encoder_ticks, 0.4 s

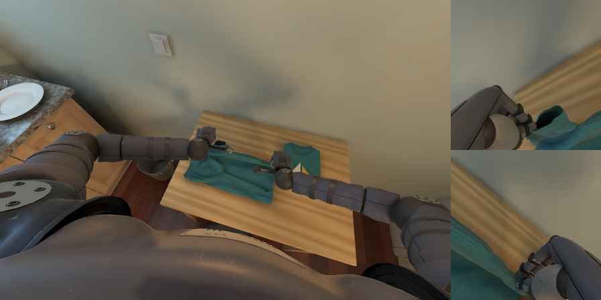R joints 43 35 -97 94 -9 -62 102, 490 -132 838, 18 -1 -98, 98 -3 18, 0, tips 15 40 125, 22 52 126, 4 50 127, -13 47 122, -27 49 109. L joints 43 43 -86 109 -2 -70 92, 495 161 919, 18 2 -98, -98 -11 -18, 0, tips 12 -49 122, 21 -49 125, 2 -48 125, -12 -47 121, -28 -49 109. Torso joints 871. Camera 115 14 1565, 48 11 -87, 22 -98 0
2541,2445,940,3123,1943,1343,3209,0,15,40,125,22,52,126,4,50,127,-13,47,122,-27,49,109,2532,2537,1069,3287,2021,1246,3098,0,12,-49,122,21,-49,125,2,-48,125,-12,-47,121,-28,-49,109,871

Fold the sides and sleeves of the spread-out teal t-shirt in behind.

2519,2447,922,3133,1874,1318,3254,0,21,83,99,19,28,114,5,35,118,-13,47,122,-27,50,109,2489,2527,1047,3314,1932,1162,3175,0,21,-82,100,19,-27,114,5,-36,119,-12,-47,121,-28,-49,109,871
